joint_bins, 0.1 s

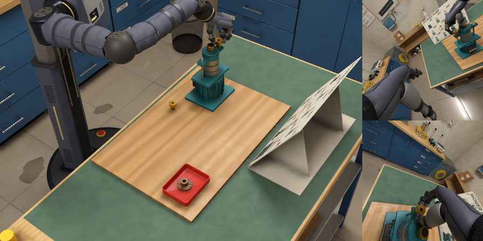R joints 100 24 -92 91 84 -58 26, 579 17 236, 0 0 -100, 71 71 0, 21, tips 14 28 125, 24 65 126, 6 65 125, -10 41 65, -21 39 59. L joints 86 87 -50 130 93 -87 34, 392 327 331, 0 0 -100, -99 17 0, 96, tips 15 12 123, 21 -106 124, 4 -106 125, -13 -107 122, -28 -104 102. Torso joints 726. Base. Camera 908 -1399 1261, -23 68 -70, 96 29 -3

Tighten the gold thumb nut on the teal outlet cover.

133 122 123 132 112 111 176 14 128 130 127 128 127 128 128 127 128 128 128 128 128 128 128 128 128 128 128 128 128 128 255 128 128 128 128 128 128 128 128 128 128 128 128 128 128 128 128 128 128 128
